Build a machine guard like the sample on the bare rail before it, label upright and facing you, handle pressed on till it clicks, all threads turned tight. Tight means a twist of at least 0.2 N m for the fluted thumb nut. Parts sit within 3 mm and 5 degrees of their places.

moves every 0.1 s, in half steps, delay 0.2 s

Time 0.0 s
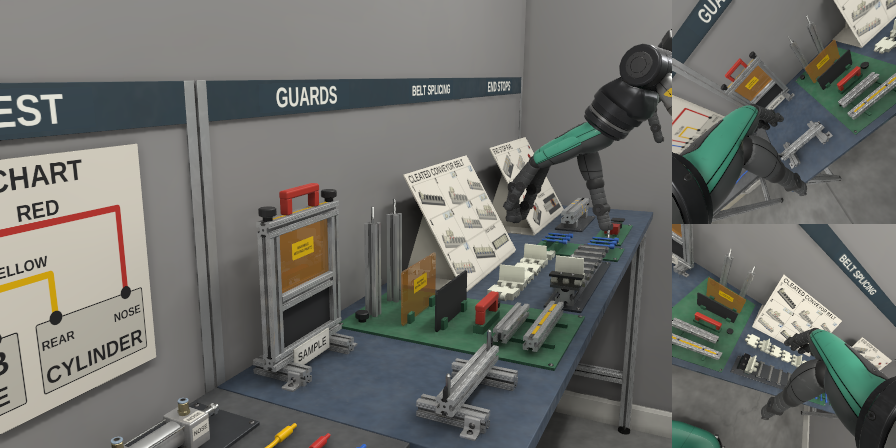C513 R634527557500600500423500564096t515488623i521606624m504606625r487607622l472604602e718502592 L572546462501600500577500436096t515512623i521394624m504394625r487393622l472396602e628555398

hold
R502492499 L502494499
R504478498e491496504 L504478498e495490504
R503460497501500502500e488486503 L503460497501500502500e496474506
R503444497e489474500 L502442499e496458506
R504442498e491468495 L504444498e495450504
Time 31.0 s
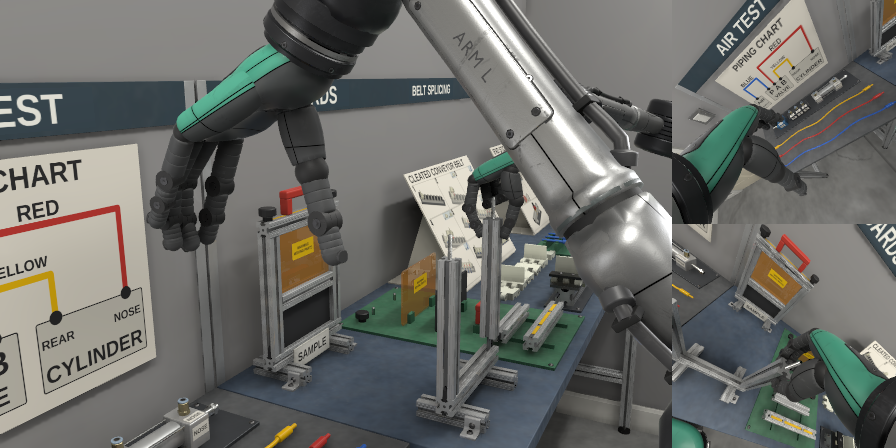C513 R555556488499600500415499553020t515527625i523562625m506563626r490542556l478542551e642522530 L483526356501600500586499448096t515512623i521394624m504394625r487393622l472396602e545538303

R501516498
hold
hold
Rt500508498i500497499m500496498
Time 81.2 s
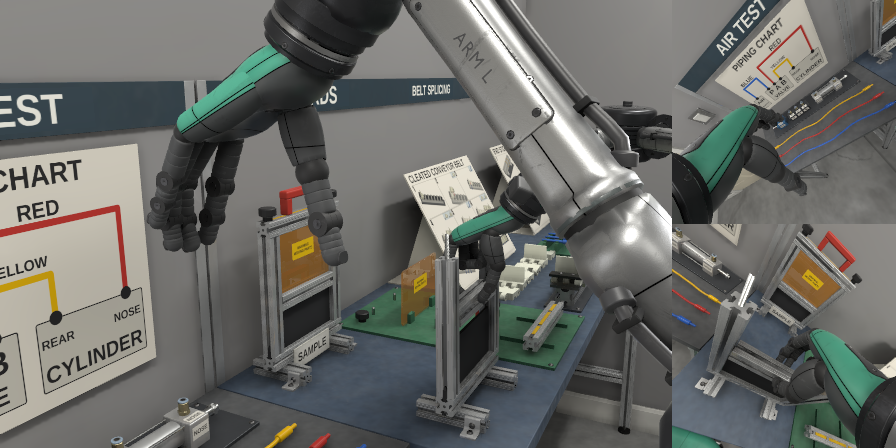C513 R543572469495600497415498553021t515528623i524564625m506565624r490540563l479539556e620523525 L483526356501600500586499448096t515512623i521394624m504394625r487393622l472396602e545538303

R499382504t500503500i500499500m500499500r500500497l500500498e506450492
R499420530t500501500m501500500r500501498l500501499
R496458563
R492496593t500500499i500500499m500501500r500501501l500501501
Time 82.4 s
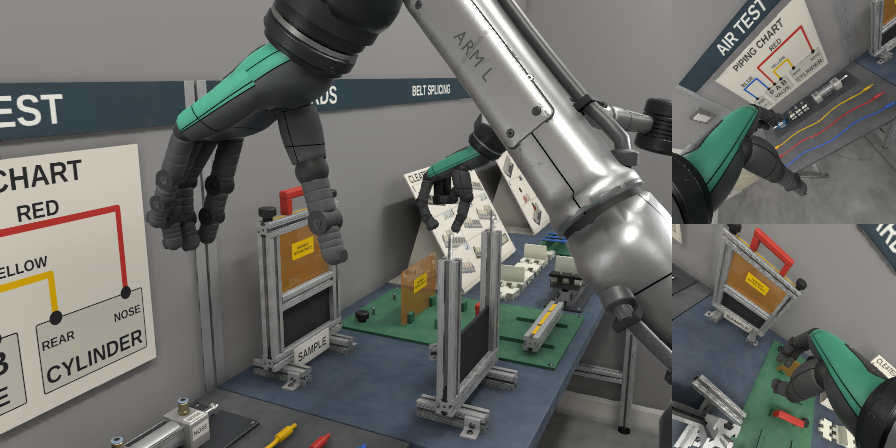C513 R539558510496600499415497552026t515526624i523567625m506567625r490540566l479539560e641521529 L483526356501600500586499448096t515512623i521394624m504394625r487393622l472396602e545538303

R492540609
R492538609503500500500
R491538608503500500500
R489538607
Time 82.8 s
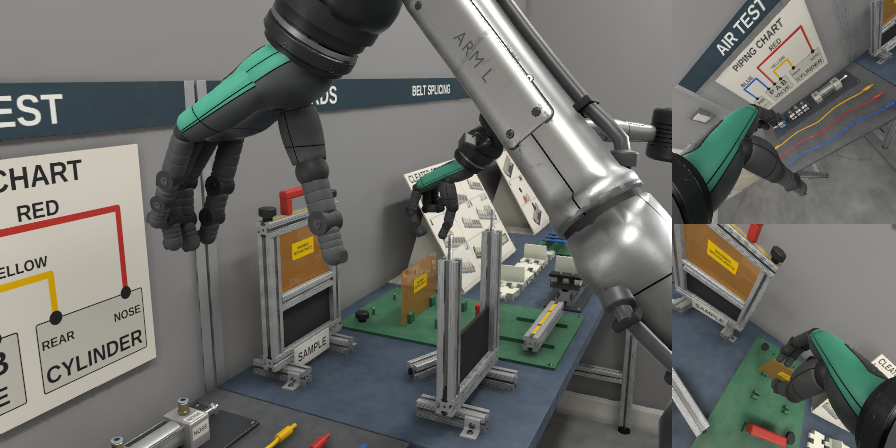C513 R538566533495600500414496551026t515526625i523567625m506567625r490540566l479539560e646524530 L483526356501600500586499448096t515512623i521394624m504394625r487393622l472396602e545538303

R490540602
R492542581502500501500
R495546555e484508500
R496546525
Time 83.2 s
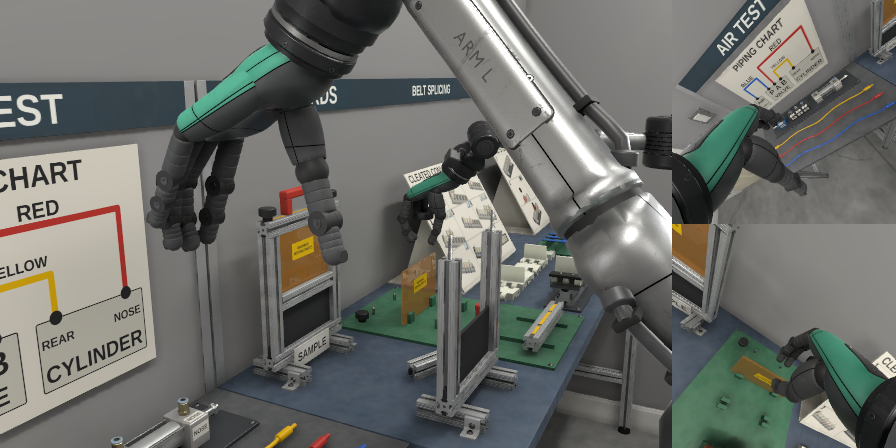C513 R536574554496600501414496551026t515526625i523567625m506567625r490540566l479539560e644528530 L483526356501600500586499448096t515512623i521394624m504394625r487393622l472396602e545538303

R498538509502500501500
R498524499
hold
R501500498
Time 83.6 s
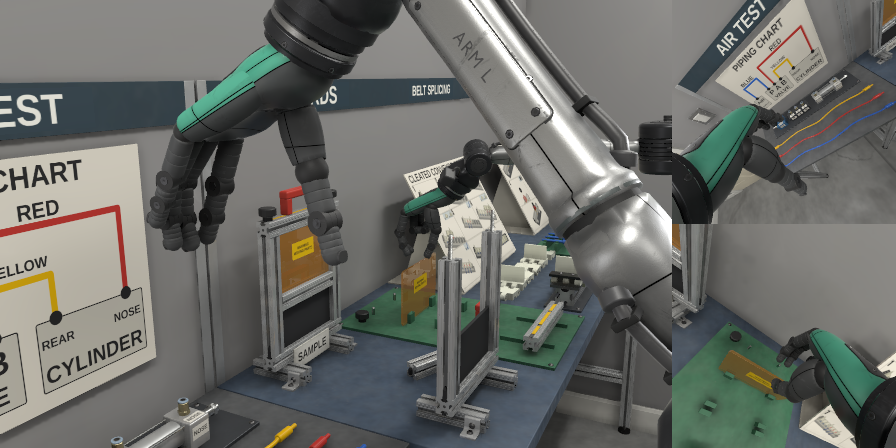C513 R535583559496600502414495551026t515526625i523567625m506567625r490540566l479539560e642529530 L483526356501600500586499448096t515512623i521394624m504394625r487393622l472396602e545538303

hold
hold
R500516500t500506500i500496500m500496500
R500532503503500500500
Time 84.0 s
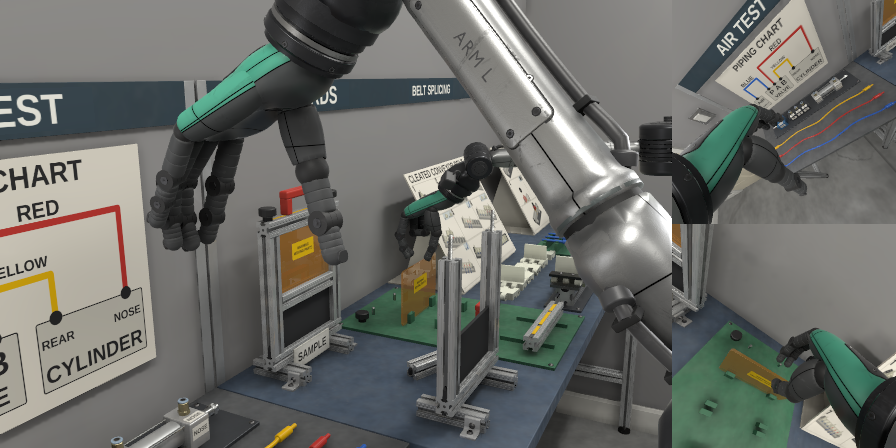C513 R535584559495600502414495551026t515526625i523567625m506567625r490540566l479539560e642530530 L483526356501600500586499448096t515512623i521394624m504394625r487393622l472396602e545538303

R500542503t500506500i500496500m500496501
R499536502t500505500i500496500m500496500
R501522498t500505500i500496500m500495500
R501508498t500505500i500496500m500495500
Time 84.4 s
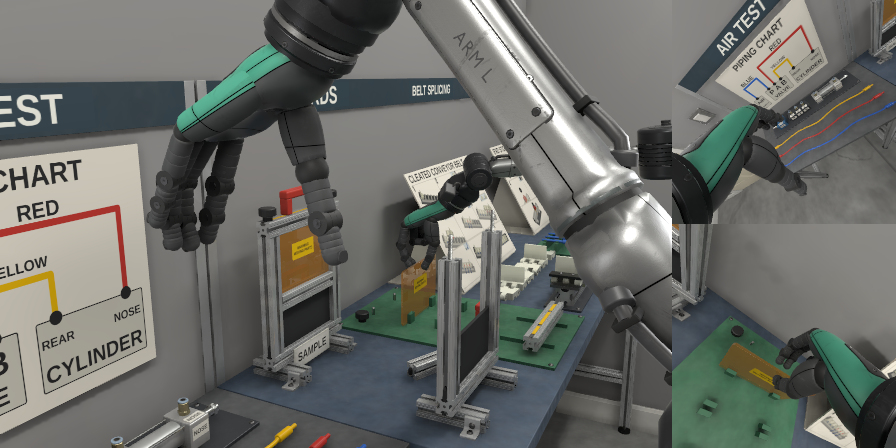C513 R535590559496600503414495551015t515533625i523563625m506563625r490540566l479539560e641531530 L483526356501600500586499448096t515512623i521394624m504394625r487393622l472396602e545538303

Rt500505500i500495500m500495500
Rt500505500i500495500m500495500
Rt500505500i500495500m500495500
Rt500500499i500495500m501500500
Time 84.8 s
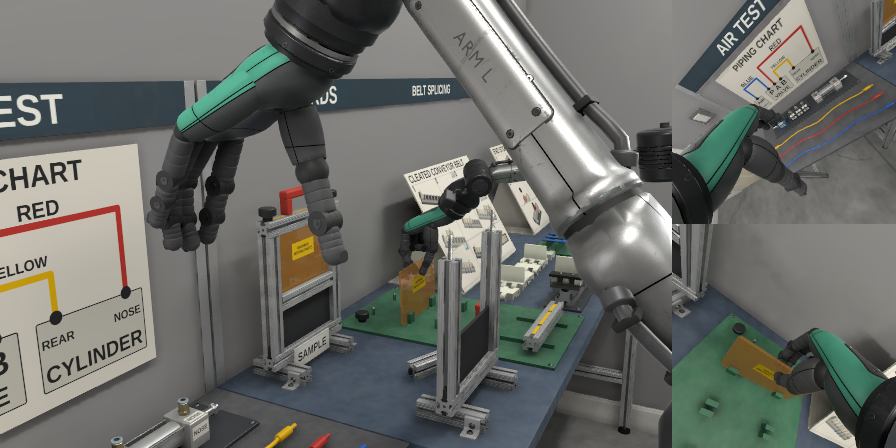C513 R535592559495600503414495551004t515538625i524557625m506557625r490540566l479539560e641532530 L483526356501600500586499448096t515512623i521394624m504394625r487393622l472396602e545538303

Rt500507498i500498499m500498499
R500500500t501513495i499496498m500496497r500500498l500500498
Rt502518494i498495497m499494497r500500497l501500497
R500490500i498494497
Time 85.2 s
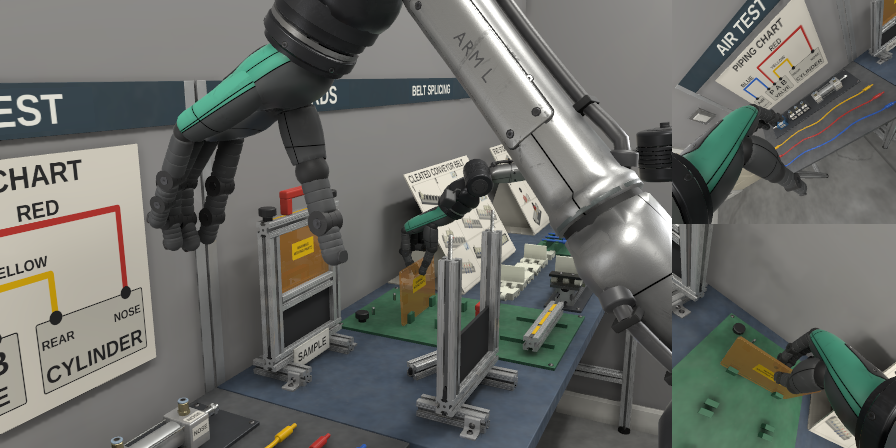C513 R535592559495600503414495551001t515539625i524555626m506555626r490540566l479539560e641532530 L483526356501600500586499448096t515512623i521394624m504394625r487393622l472396602e545538303

R500474500t501515494r500500497l501501497
R498454496m500493497r500500497
R501438486r500500497l500500498
R505430465t502514495i499493498r500500497l500500498
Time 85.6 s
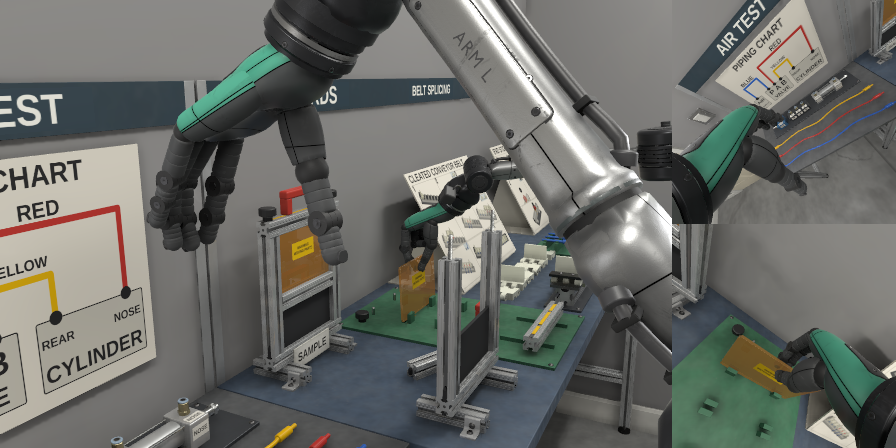C513 R535589559495600503414495551000t515541624i523556625m506556625r491540562l479540556e641532530 L483526356501600500586499448096t515512623i521394624m504394625r487393622l472396602e545538303

R508428439e517474501
R507432418r500501497l500501498e516474500
R508432409
R507430408
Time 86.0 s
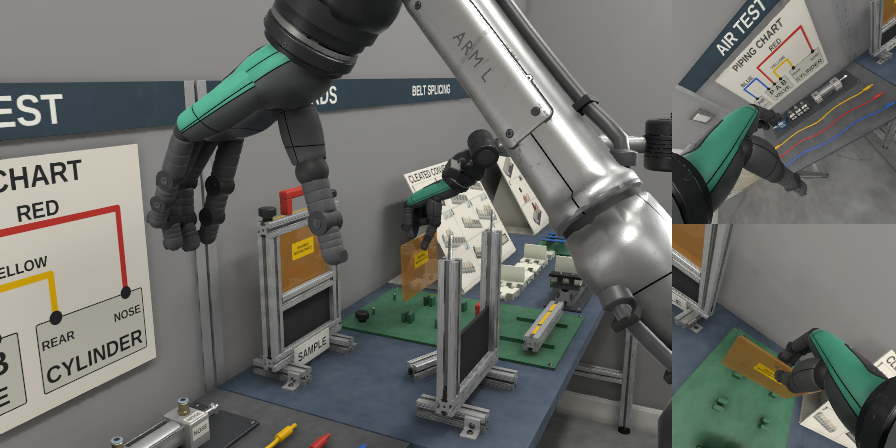C513 R536575551495600503414494551000t515540624i524555625m506555625r491540559l479540553e644528530 L483526356501600500586499448096t515512623i521394624m504394625r487393622l472396602e545538303

R508432407r499501499l500501499
R507430408
R507430408
R507430408r500502499
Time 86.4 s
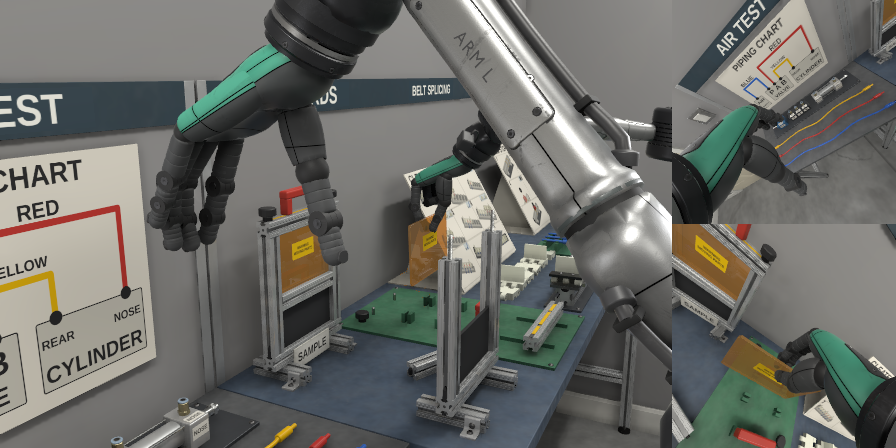C513 R538562532495600503414494551000t515540624i524555625m506555625r490541557l479541552e646524530 L483526356501600500586499448096t515512623i521394624m504394625r487393622l472396602e545538303

R508430407e475468496 Le501500498
R508430407e474462494
R507430408
R507430408
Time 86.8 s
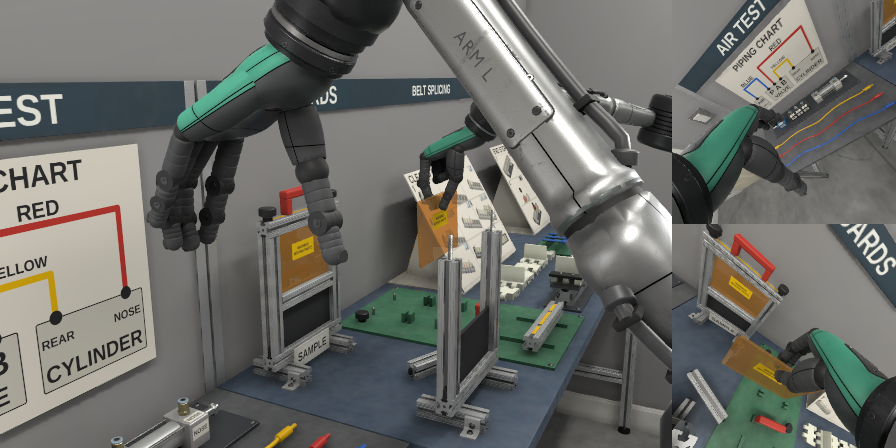C513 R539548514495600503414494551000t515540624i524555625m506555625r490543556l478542551e642520529 L483526356501600500586499448096t515512623i521394624m504394625r487393622l472396602e545538303

R507430408
R508430407498500499500
R508430407
R508430409e450450473
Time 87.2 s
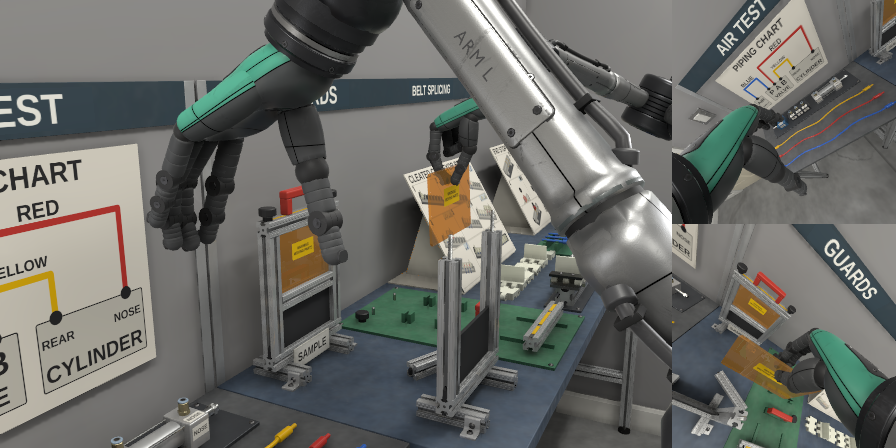C513 R541534496495600503414494551000t515540624i524555625m506555625r490543556l478542551e635512527 L483526356501600500586499448096t515512623i521394624m504394625r487393622l472396602e546537303

R507432411e452444467
R508448417
R506478425
R504510450
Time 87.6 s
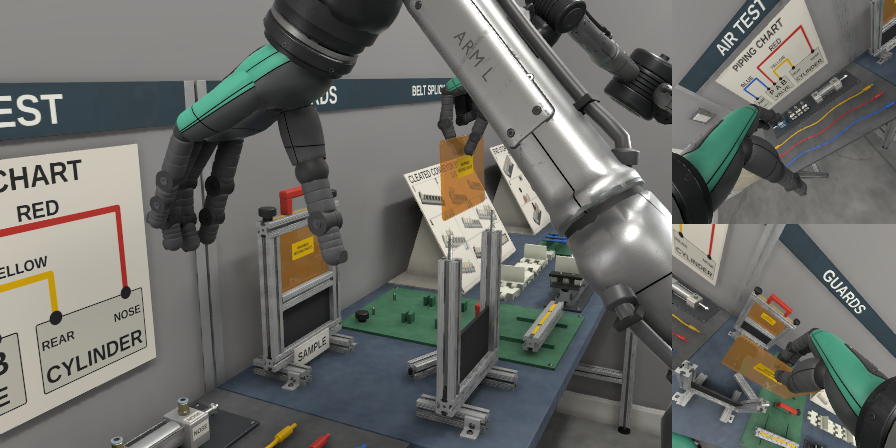C513 R542521478495600503414495551000t515540624i524555625m506555625r490543556l478542551e625502522 L483526356501600500586499448096t515512623i521394624m504394625r487393622l472396602e546537303

R502536476
R501546496
R500544503
R500530503
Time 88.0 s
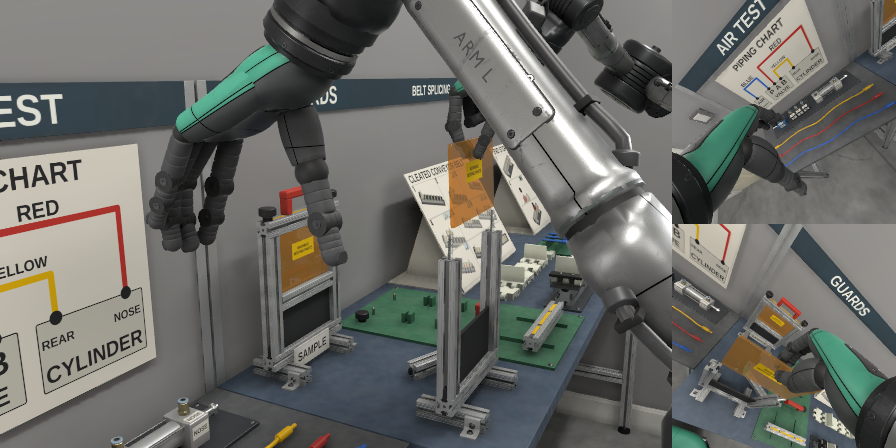C513 R543524469496600502414495551000t515540624i524555625m506555625r490543556l478542551e619499519 L483526356501600500586499448096t515512623i521394624m504394625r487393622l472396602e546538303

hold
R501502498
hold
hold
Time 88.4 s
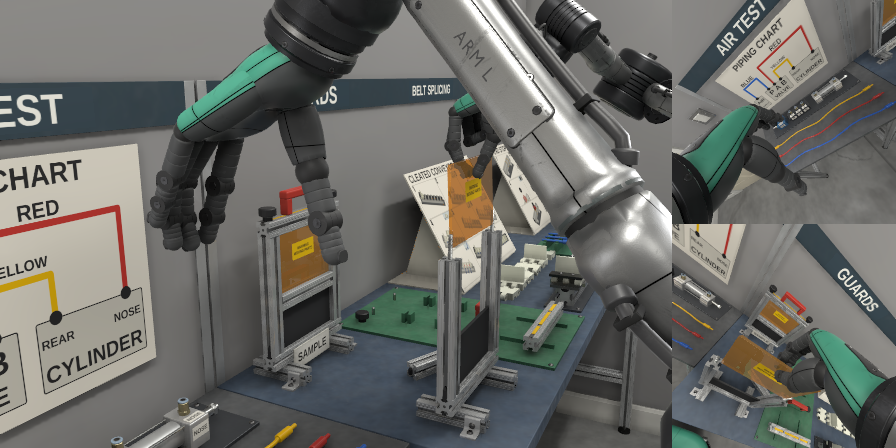C513 R543529469496600502414495551000t515540624i524555625m506555625r490543556l478542551e619502520 L483526356501600500586499448096t515512623i521394624m504394625r487393622l472396602e546538303

R501504498500498503500
R505508497502498504500
R507512495503498505500
R505510497503498505500
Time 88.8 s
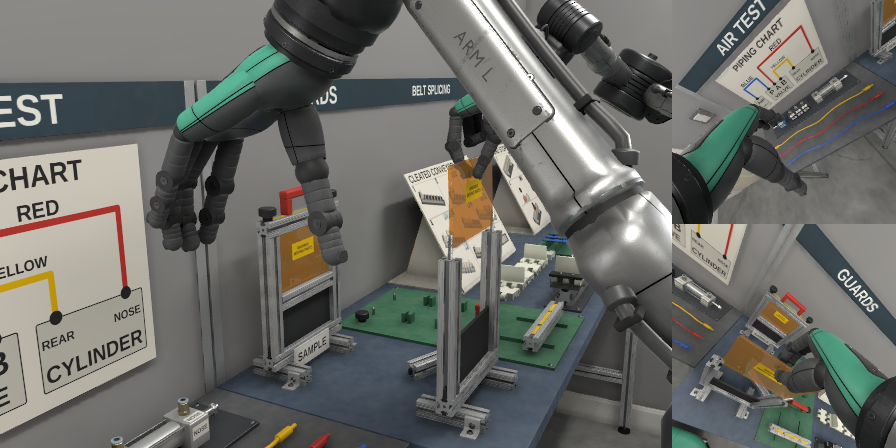C513 R543530469495600502414494550000t515540624i524555625m506555625r490543556l478542551e620502520 L483526356501600500586499448096t515512623i521394624m504394625r487393622l472396602e546538303

R504506498t501514495i498492497l500500499
hold
R500500500
hold
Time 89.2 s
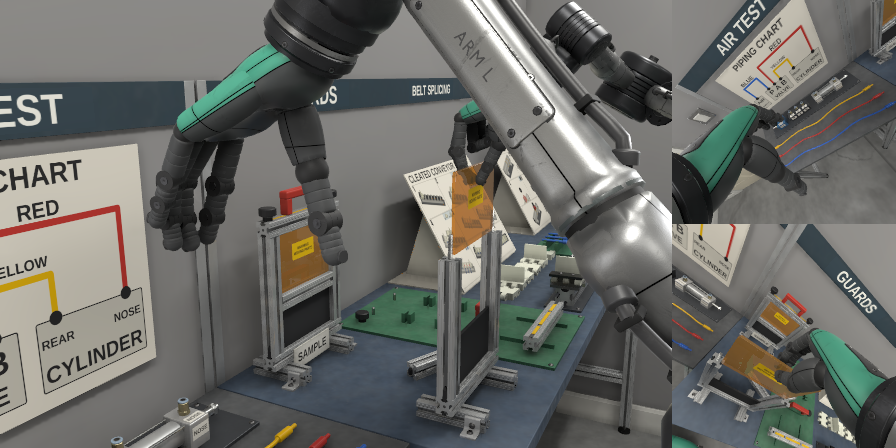C513 R544531468492600504413491549000t515540624i523555625m506555625r490543556l478542551e620503521 L483526356501600500586499448096t515512623i521394624m504394625r487393622l472396602e546538303

hold
hold
R498500499
hold
hold
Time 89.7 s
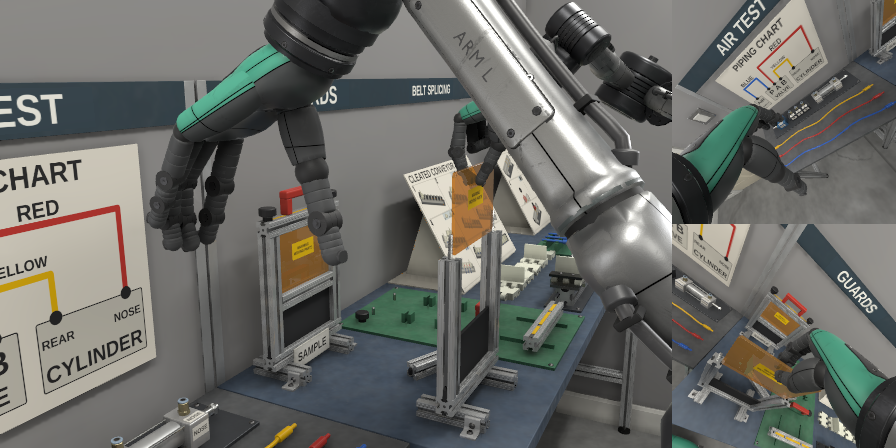C513 R544532468492600504413491549000t515540624i523555625m506555625r490543556l478542551e620503521 L483526356501600500586499448096t515512623i521394624m504394625r487393622l472396602e546538303

hold
R500498503
R500500503
R502504501
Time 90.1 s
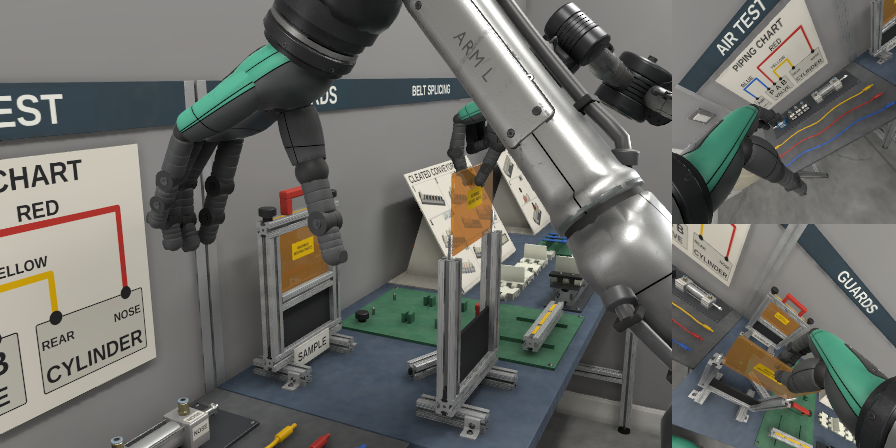C513 R544532468492600504413491549000t515540624i523555625m506555625r490543556l478542551e620503521 L483526356501600500586499448096t515512623i521394624m504394625r487393622l472396602e546538303

R500510500
R500514500
R500516500e506502505
R503510500
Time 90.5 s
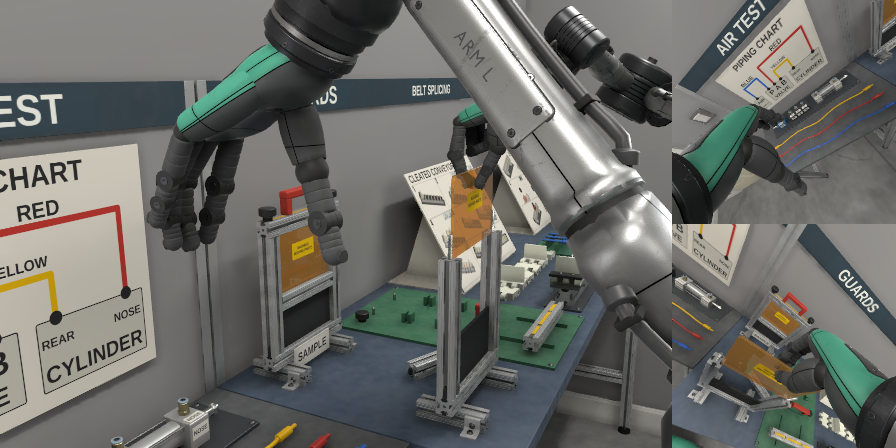C513 R544533468492600504413491549000t515540624i523555625m506555625r490543556l478542551e620504521 L483526356501600500586499448096t515512623i521394624m504394625r487393622l472396602e546538303

hold
hold
hold
R500516500
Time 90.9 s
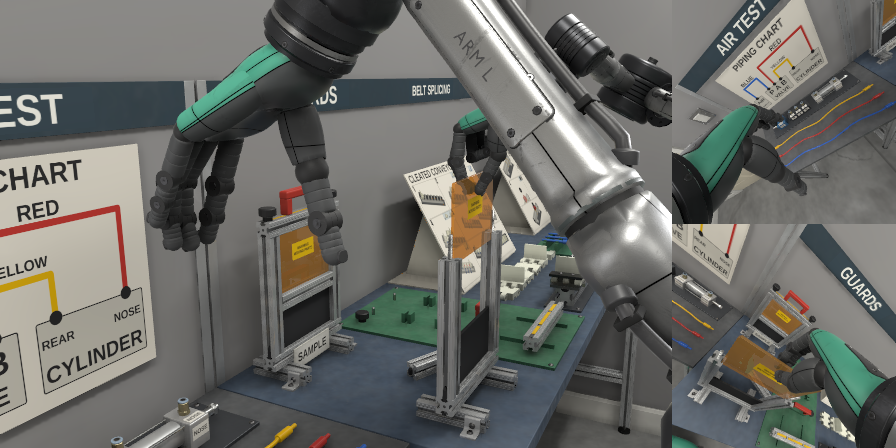C513 R544535468492600504413491549000t515540624i523555625m506555625r490543556l478542551e621504521 L483526356501600500586499448096t515512623i521394624m504394625r487393622l472396602e546538303

R500536500
R500558500
R501568498
R503572500500500503500
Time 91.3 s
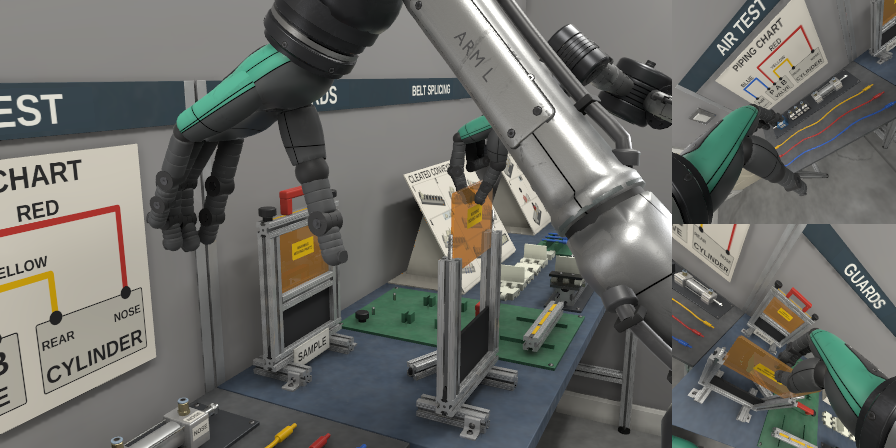C513 R544540468492600504413491549000t515540624i523555625m506555625r490543556l478542551e621505522 L483526356501600500586499448096t515512623i521394624m504394625r487393622l472396602e546538303

R503566500e501524506
R502550501e500516503
R500534500
R501526498
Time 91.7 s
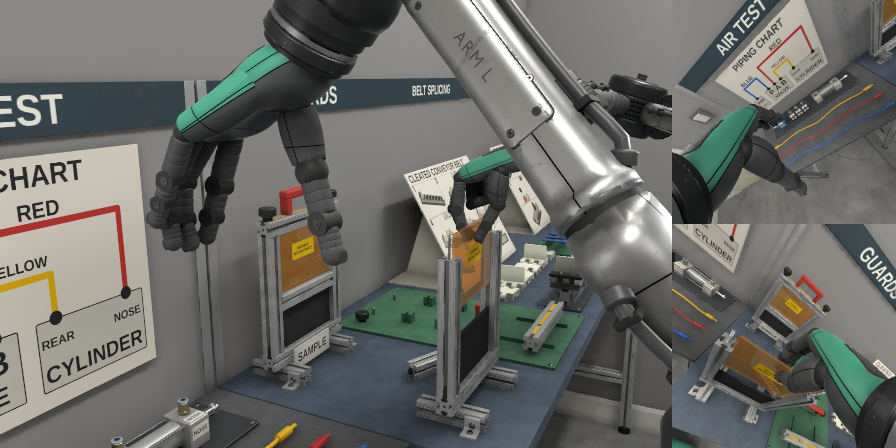C513 R544553468491599504413490549000t515540624i523555625m506555625r490543556l478542551e621511523 L483526356501600500586499448096t515512623i521394624m504394625r487393622l472396602e546538303

R501522498
R500514500
hold
hold
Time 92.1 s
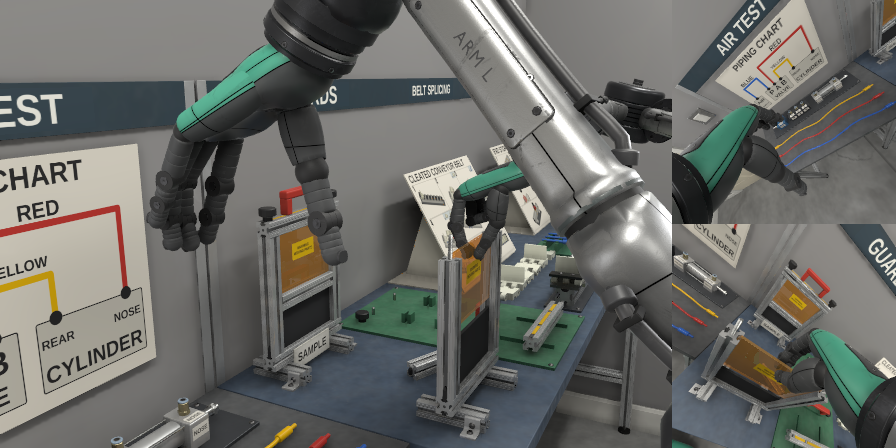C513 R544559468491599504413490549000t515540624i523555625m506555625r490543556l478542551e620513524 L483526356501600500586499448096t515512623i521394624m504394625r487393622l472396602e546538303

hold
R500496500t500507498i499496499m500497499
Rt500501500i500499500m500499500
R500496500t500499500i500501500m500501500
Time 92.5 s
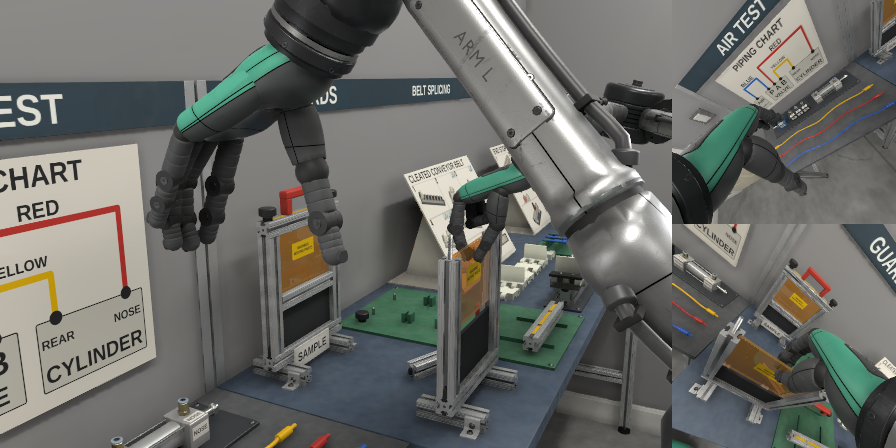C513 R544559468491599504413490549000t515540624i523555625m506555625r490543556l478542551e620514524 L483526356501600500586499448096t515512623i521394624m504394625r487393622l472396602e546538303

Rt500499500i500502500m500502500
Rt500499499i500503499m500503499
Rt500498500i500503500m500503500
Rt500493500i500506500m500505500r500499504l500499503
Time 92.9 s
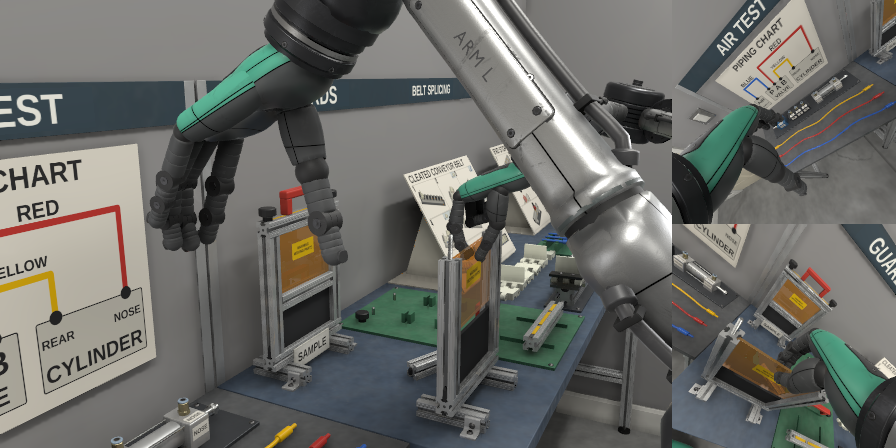C513 R544559468491599504413490549004t515538625i523557626m507557626r490543556l478542551e620514524 L483526356501600500586499448096t515512623i521394624m504394625r487393622l472396602e546538303

Rt500494500i500504500
Rr500498507l501498506
Rl501499503
R499502502500500497500r500501503
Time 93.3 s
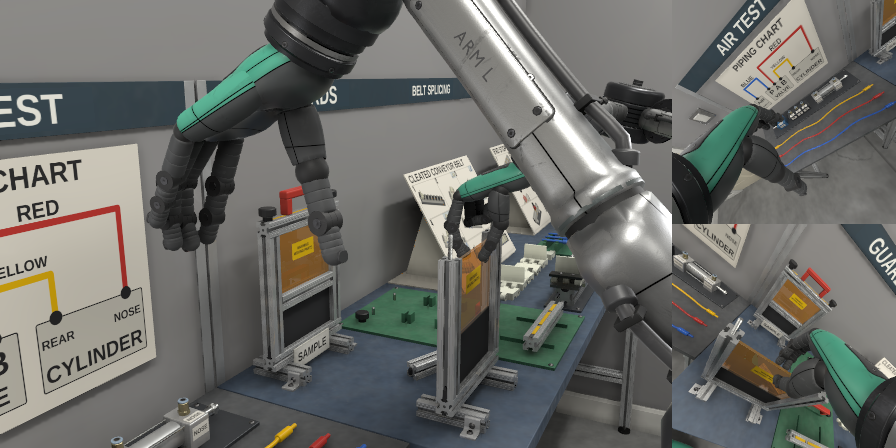C513 R544559468491599504413490549015t515532625i523562625m507562625r490542559l478540553e620514524 L483526356501600500586499448096t515512623i521394624m504394625r487393622l472396602e546538303

R497508503498502496500r500500502l500500502
R495512503497502495500r500500502
R493514505495502493500
R493510505498500493500r500499501l500500502
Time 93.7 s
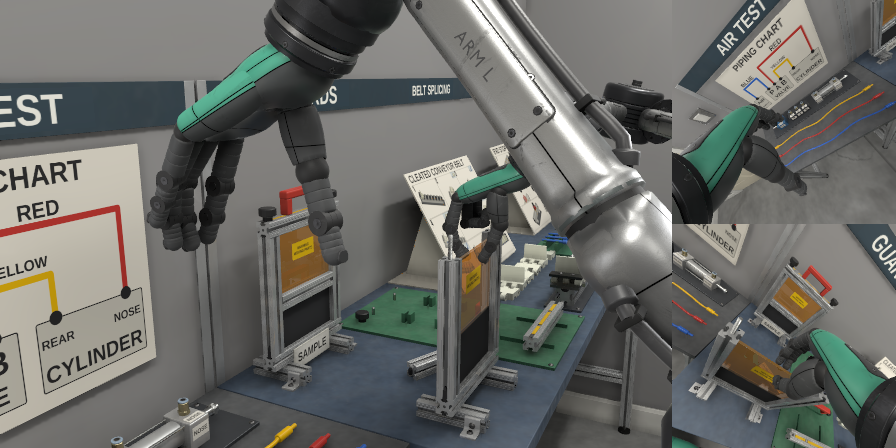C513 R544560468493600504414492550016t515532624i523562625m507562625r490541564l479539557e620514524 L483526356501600500586499448096t515512623i521394624m504394625r487393622l472396602e546538303

Rr500499501
R500500500500500500500
hold
hold
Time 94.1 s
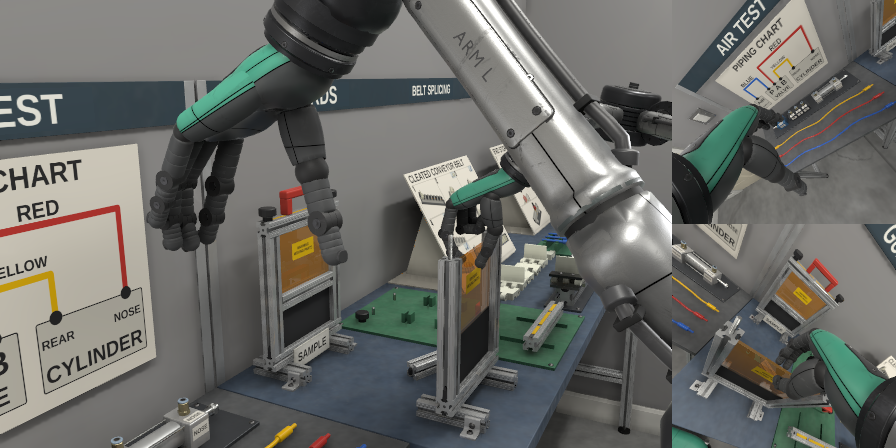C513 R543561469496600502413496550016t515532624i523562625m507562625r490540566l478539559e619515524 L483526356501600500586499448096t515512623i521394624m504394625r487393622l472396602e546538303

Rt500503500i500498500m500497500
Rt500505500i500496500m500495500
Rt500505500i500496500m500495500
Rt500505500i500495500m500494500
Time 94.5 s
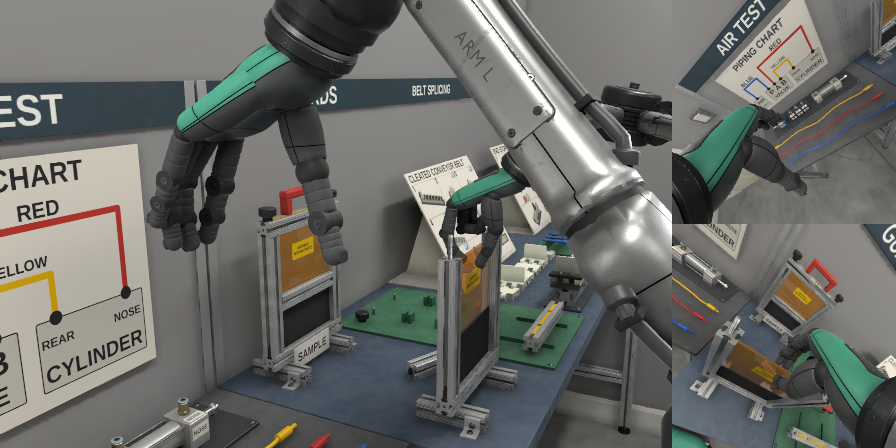C513 R543561469496600502414495550013t515533625i523561625m507561625r490540566l478539559e619515524 L483526356501600500586499448096t515512623i521394624m504394625r487393622l472396602e546538303

Rt500499500i500495500m500494500
Ri500495500m500494500
R500496500i500495500m500498500
R500482500t500505499i500499500m499498499
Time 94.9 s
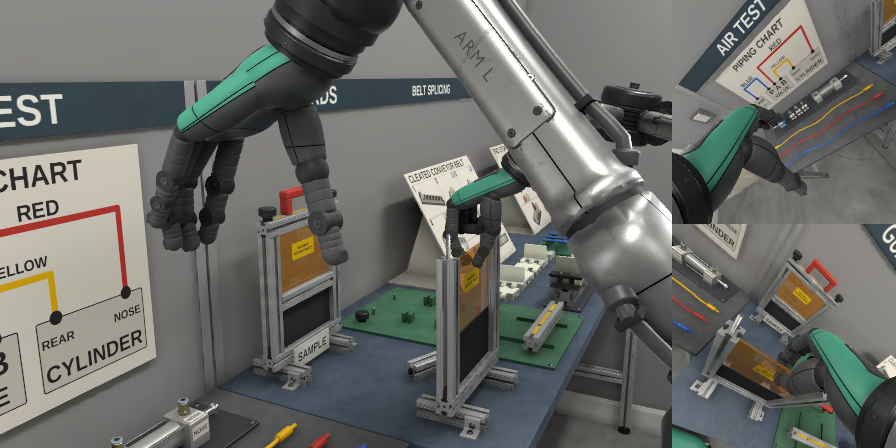C513 R543561469496600502414495550004t515535625i523555625m507554626r490540566l478539559e619515524 L483526356501600500586499448096t515512623i521394624m504394625r487393622l472396602e546538303

R500462500t501511497i499498498m499497497r500500498l501500499
R500438500t501516495i499496497m499494496r500500497l501500497e504472495
R500418500t501515495i499495497m499493496e505464494
R500398500r500500497l501500497e502458488
